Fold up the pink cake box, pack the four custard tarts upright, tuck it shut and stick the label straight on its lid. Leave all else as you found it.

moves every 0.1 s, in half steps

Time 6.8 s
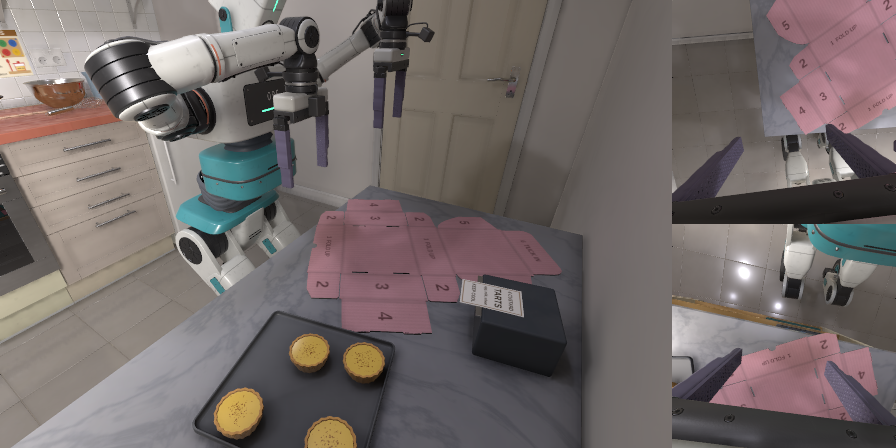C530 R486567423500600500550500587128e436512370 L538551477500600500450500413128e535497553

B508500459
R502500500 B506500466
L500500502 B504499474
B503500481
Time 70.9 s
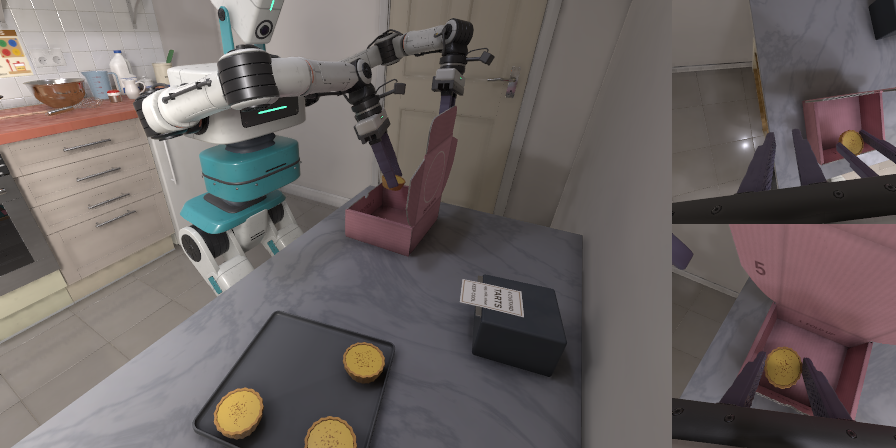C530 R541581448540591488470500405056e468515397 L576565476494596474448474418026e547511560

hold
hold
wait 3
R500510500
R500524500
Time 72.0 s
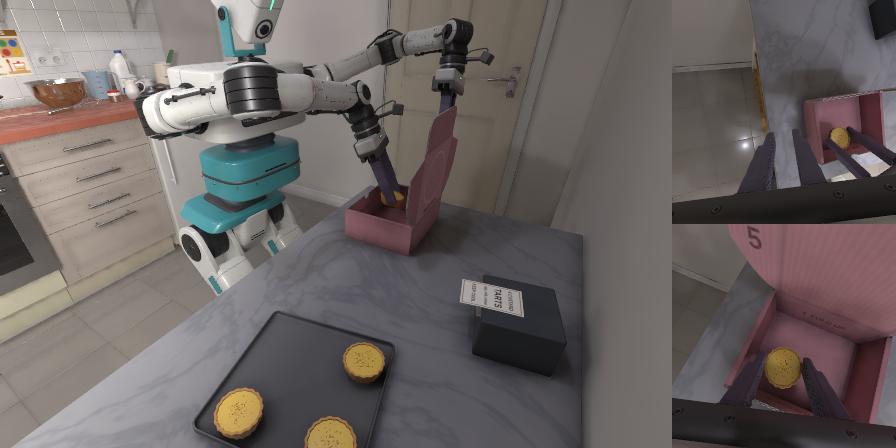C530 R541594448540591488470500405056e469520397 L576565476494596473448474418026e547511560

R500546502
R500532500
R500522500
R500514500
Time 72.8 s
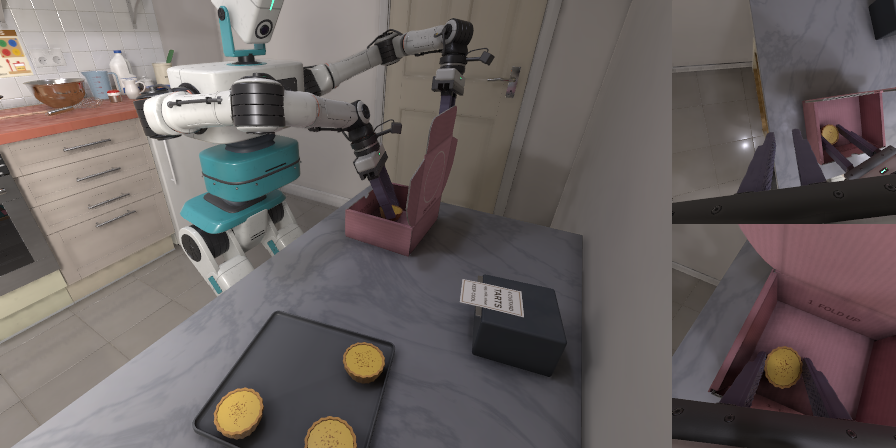C530 R541603448540591488470501405056e471525397 L576565476494596473448474418026e547511560

hold
hold
hold
hold
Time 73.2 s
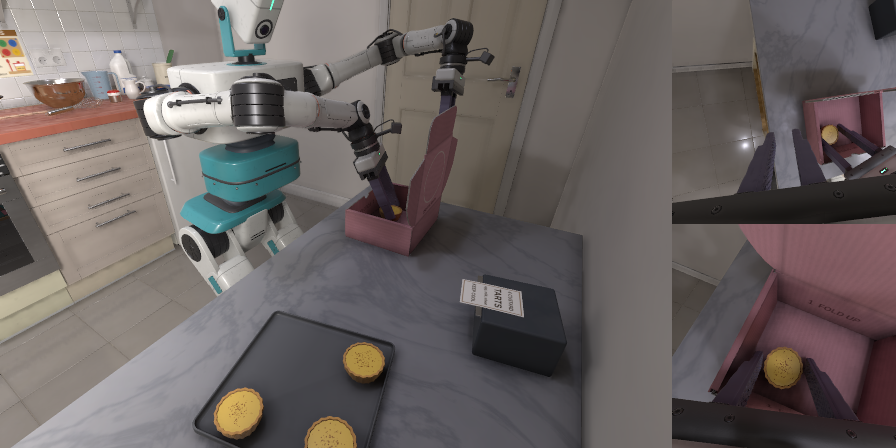C530 R541603448540591488470501405065e471525397 L576565476494596473448474418026e547511560

hold
R500494500
R500480500
R500456500
R500430500
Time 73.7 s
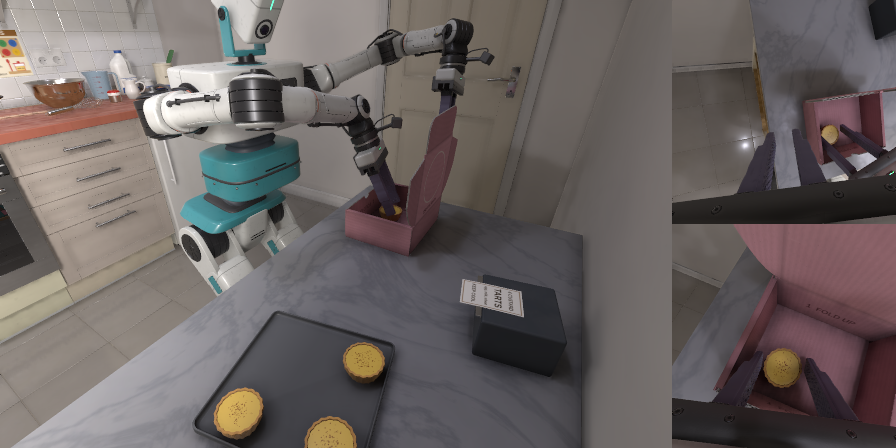C530 R541598448541591488470501405065e470523397 L576565476494596474448474418026e547511560

R499420496
R498422488
R492442469
R484468441498500500500
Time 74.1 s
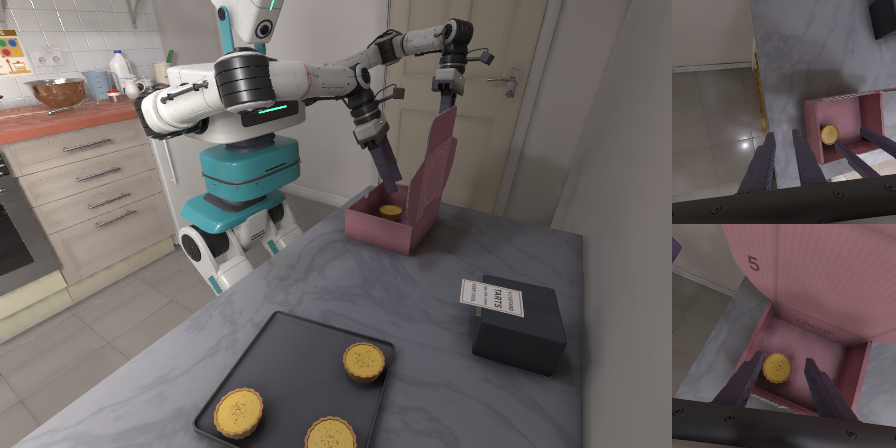C530 R541582445541591488470501405065e466515394 L576565476494596473448474418026e547511560

R476488412498500498500
R473494391e427498429
R470498383500498498500
R469496380498498498500
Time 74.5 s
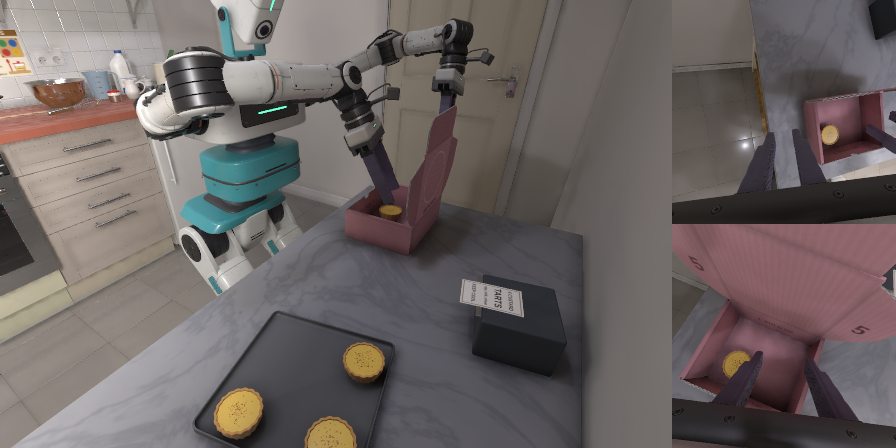C530 R535580422542590488471501404065e451515380 L576565476494596473448474418026e547511560

R469498378498498498500
R471502381498498498500
R471506381499498496500
R471508381499498496500e414520466
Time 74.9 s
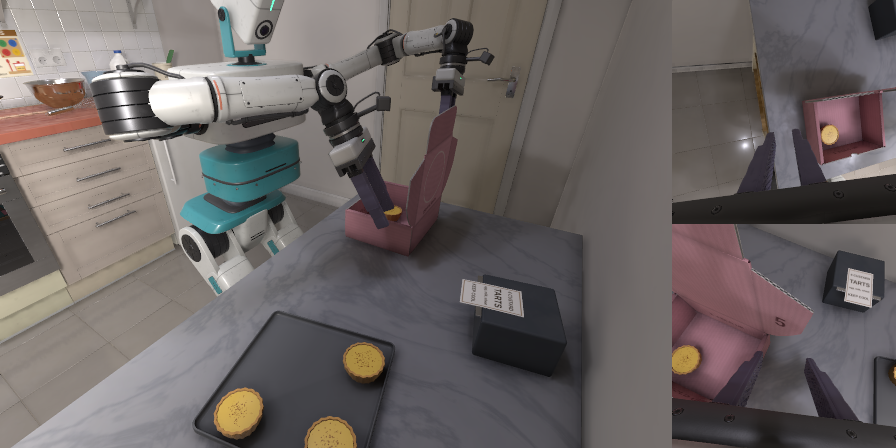C530 R528580396545588488473501404065e432521368 L576565476494596473448474418026e547511560

R471510381497498493500e419520474
R471512381497498493500e424522481
R471516381499498494500
R473518381499498494500
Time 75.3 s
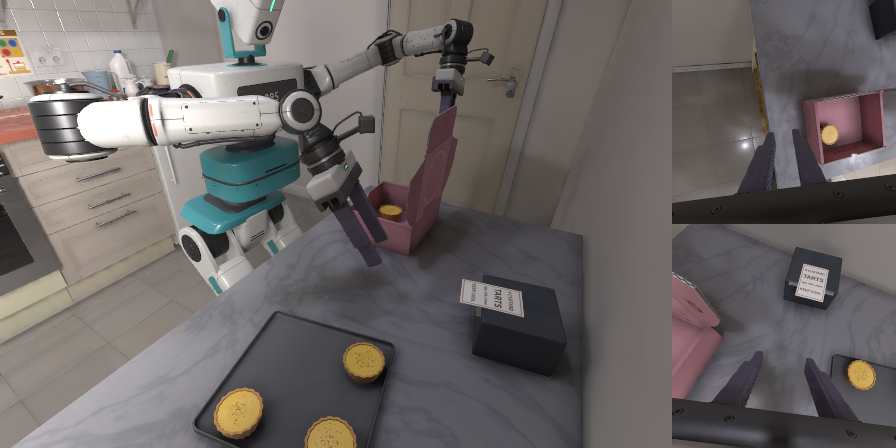C530 R522583369550586488474501403065e414526363 L576565476494596473448474418026e547511560

R474522381497496493500
R474526381497496493500
R477526390497498493500
R480524402497498493500
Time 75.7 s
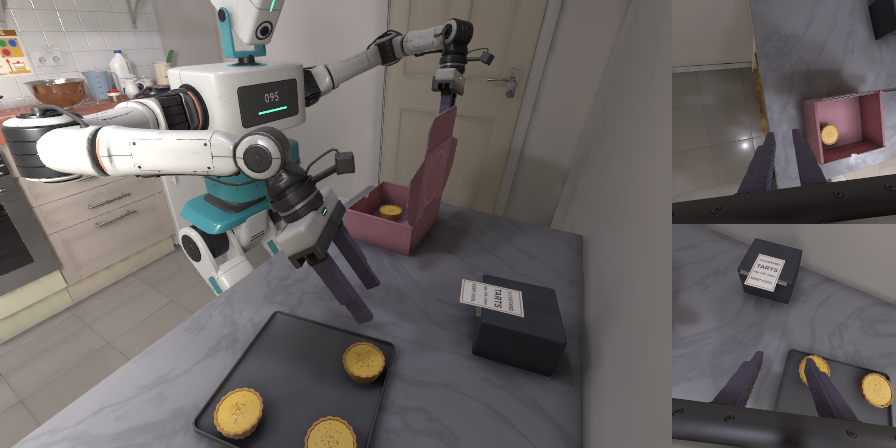C530 R516589343554583488477501403065e405532362 L576564476494596473448474418026e547511560

R484520425
R489512450498498498500
R495504475
R497502490
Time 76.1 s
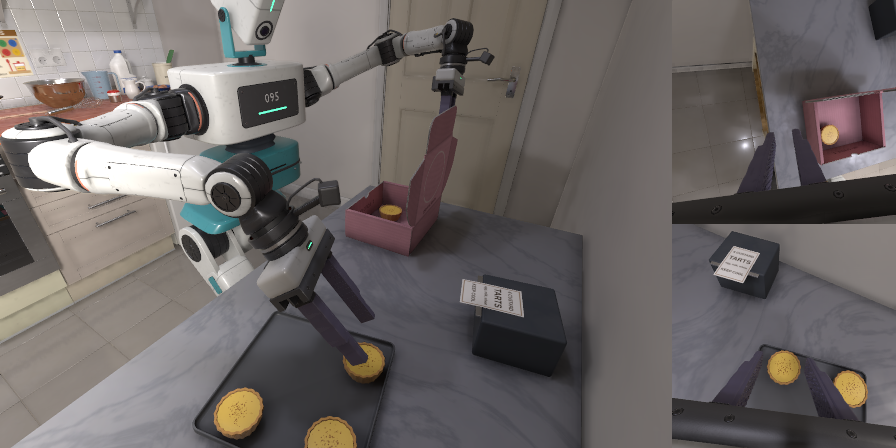C530 R513592331556582488478500402065e404535362 L576565476494596473448474418026e547511560

hold
hold
hold
hold
R504512499500500500505e504494501
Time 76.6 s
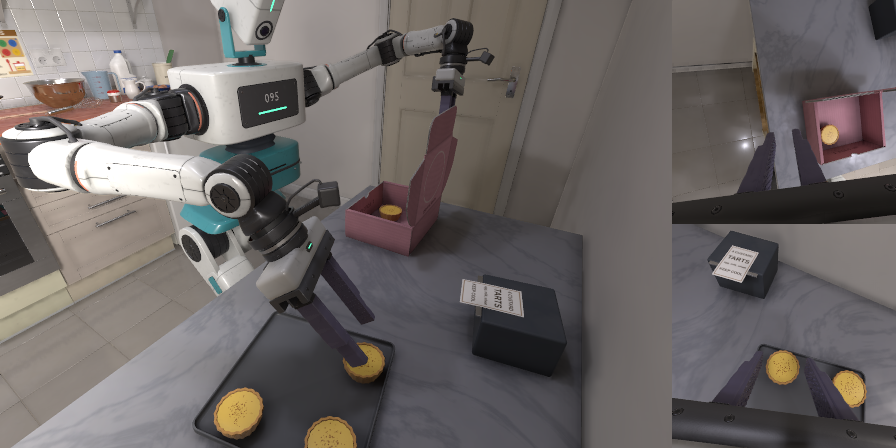C530 R513592331556582488478500402065e404535362 L576564476494596473448474418026e547511560

R508524497e510500499
R509536495
R507544495
R505538497
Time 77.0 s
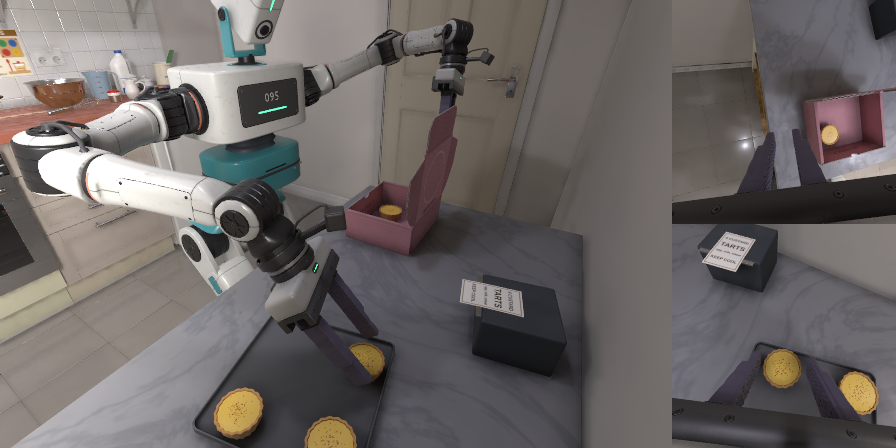C530 R515600330556582488478500402070e406536362 L576565476494596474448474418026e547511560

R502528500
R500516500
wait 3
R500500502500500500497
R500500500500500500496
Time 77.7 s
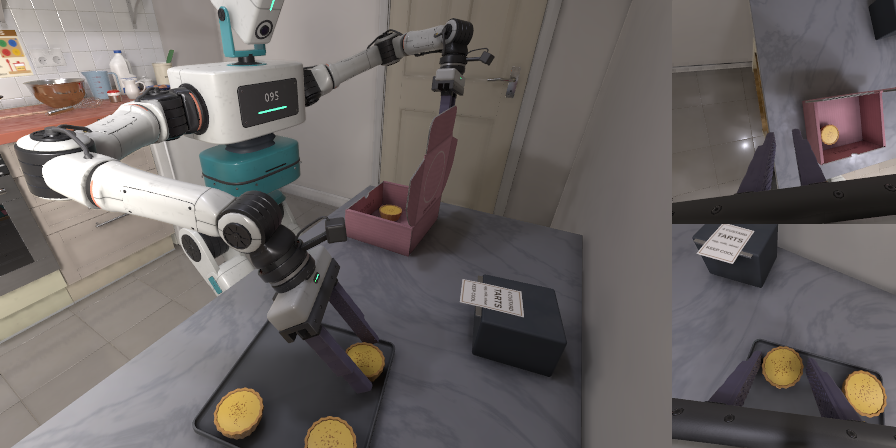C530 R515603330556582488478500402070e407538362 L576565476494596473448474418026e547511560

hold
hold
hold
R500500502500500500497
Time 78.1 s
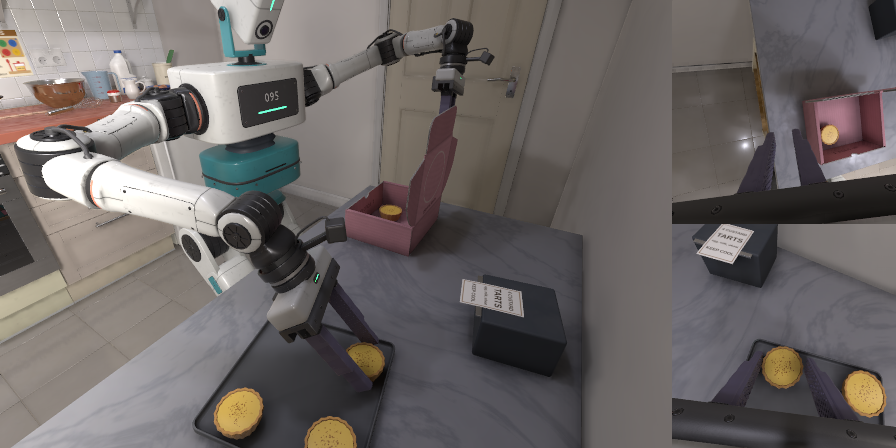C530 R515603330556582488478500402066e407538362 L576565476494596473448474418026e547511560

hold
R500500500500500500497
hold
hold
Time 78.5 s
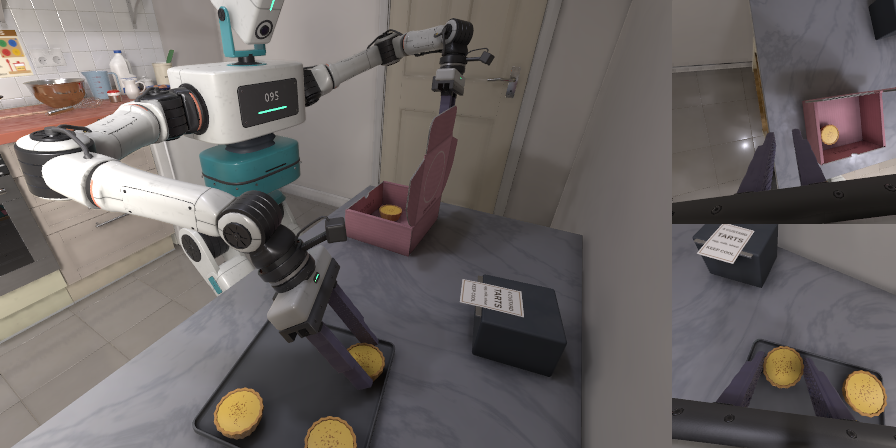C530 R515603330556582488478500402060e407538362 L576565476494596473448474418026e547511560

R500500500500500500497
hold
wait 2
R500500500500500500497
R500500500500500500496
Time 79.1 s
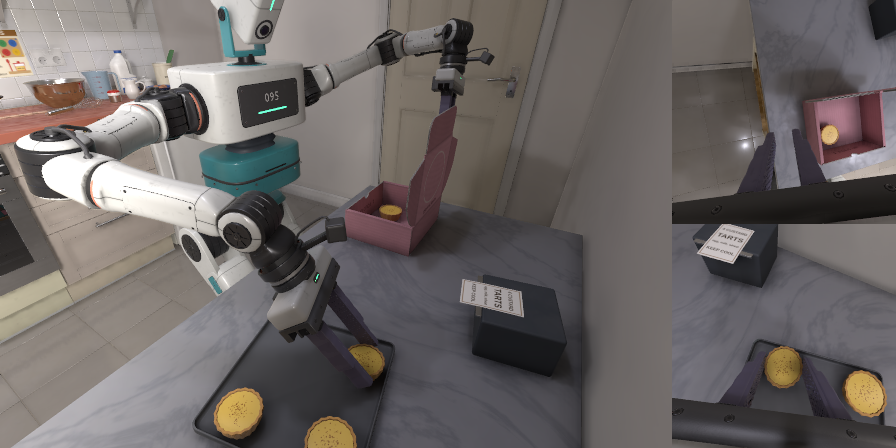C530 R515603330556582488478500402055e407538362 L576565476494596473448474418026e547511560

hold
hold
R498486500
R495472503
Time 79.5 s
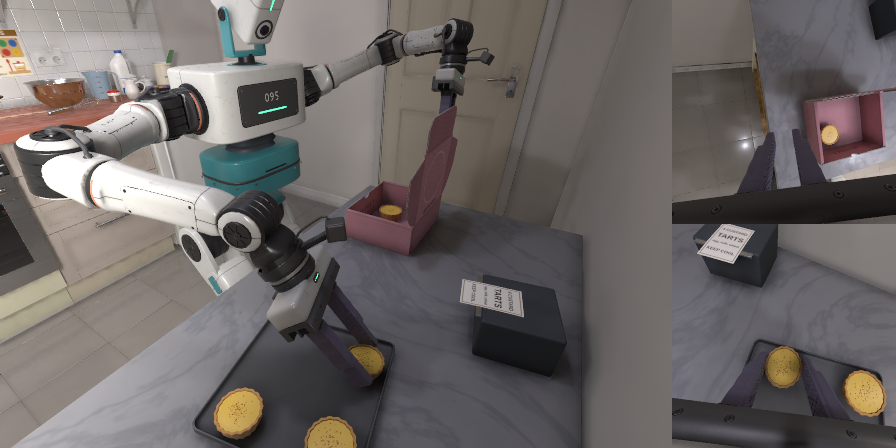C530 R515602330556582488478500402054e406537362 L576565476494596474448474418026e547511560

R494454511
R495442521500502500500
R503448547500506500500
R514462573500508500500
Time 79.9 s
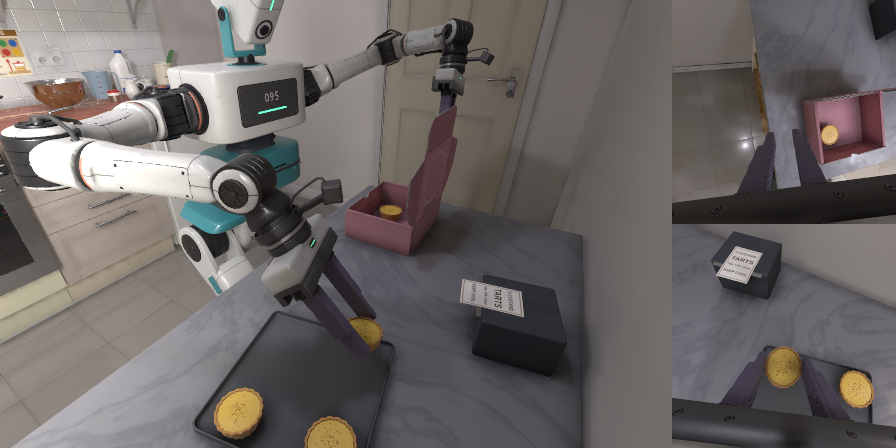C530 R514591336556582486476500403054e404534362 L576564476494596474448474418026e547511560

R519470594500512500500
R521472606500514500500e522476501
R522474612500514500500e534470503
R522476614502514500500
